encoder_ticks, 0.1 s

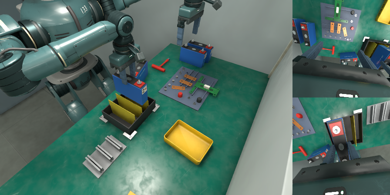R joints 100 15 -87 97 -80 95 -101, 404 7 1005, 0 0 -100, 8 -100 0, 39. L joints 112 52 -92 89 -76 105 -141, 480 291 1080, -1 -1 -100, 0 -100 1, 110. Torso joints 356. Base. Camera 791 -312 1425, -47 49 -73, 76 65 -4
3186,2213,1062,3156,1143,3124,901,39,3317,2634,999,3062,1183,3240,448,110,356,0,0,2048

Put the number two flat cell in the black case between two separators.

3177,2217,1056,3167,1131,3114,903,29,3317,2635,999,3064,1182,3239,449,110,357,0,0,2048
